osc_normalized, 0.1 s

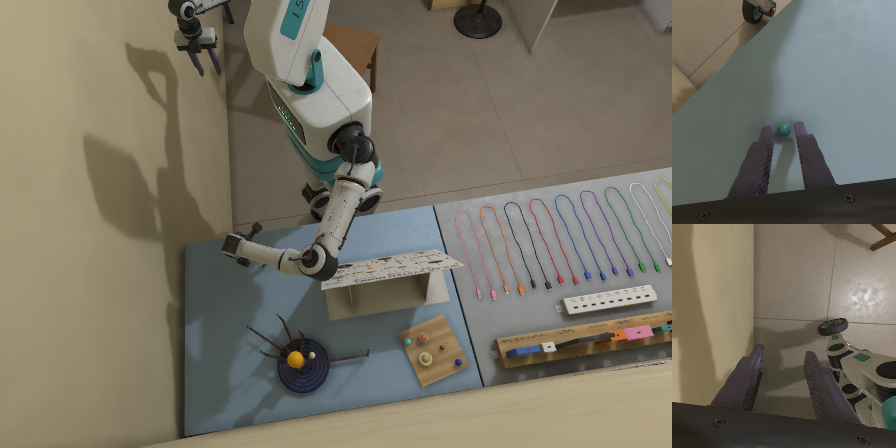R 240 -460 301, 0 0 -100, -87 49 0, 52. L 426 174 34, -17 -9 -98, -53 85 1, 28. Base. Camera 393 752 1395, -18 -37 -91, -85 53 -5

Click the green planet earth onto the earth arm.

[0.000, 0.000, 0.000, 0.000, 0.000, 0.000, 0.19, 0.001, 0.002, -0.004, -0.090, 0.143, -0.003, 0.57, 0.000, 0.000, 0.000]
